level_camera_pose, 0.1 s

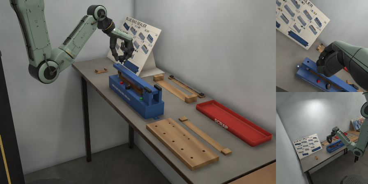R -76 491 1422, 2 100 0, 87 -2 49, 27, tips 20 34 148, 31 80 150, 8 79 149, -14 52 67. Base. Camera 671, 1 43 90, 100 -2 0
R481623606502600500587498549027t500500500i500500500m500500500r500500500 B500500500

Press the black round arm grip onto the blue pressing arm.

R476625613501600501587499549012t504535486i497479493m499482493
